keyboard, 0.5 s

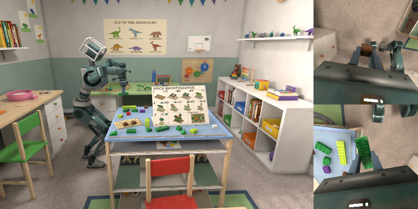R -322 453 1774, 0 100 -2, -38 2 93, 30. L -404 454 2265, 0 100 -1, 2 -1 -100, 30. Base. Camera 584, 0 31 95, 100 0 0

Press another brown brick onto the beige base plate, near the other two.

R> x30 L> x30 B -64 -29 5.6
